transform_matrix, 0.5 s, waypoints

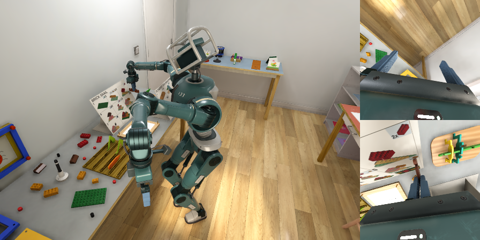R 331 -626 193, -4 -4 -100, -63 -78 6, 5. L 390 546 363, 0 0 -100, 0 100 0, 110. Base. Camera 413 1009 932, -24 -80 -55, -96 27 3
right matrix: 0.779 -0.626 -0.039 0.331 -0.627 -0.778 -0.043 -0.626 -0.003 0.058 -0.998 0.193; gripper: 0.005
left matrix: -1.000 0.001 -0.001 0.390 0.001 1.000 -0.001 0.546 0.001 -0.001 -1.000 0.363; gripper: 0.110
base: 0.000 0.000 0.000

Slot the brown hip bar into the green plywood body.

right matrix: 0.779 -0.626 -0.038 0.331 -0.627 -0.778 -0.042 -0.626 -0.003 0.057 -0.998 0.192; gripper: 0.000
left matrix: -1.000 0.001 0.000 0.390 0.001 1.000 0.000 0.546 0.000 0.000 -1.000 0.363
base: -0.050 -0.071 0.000
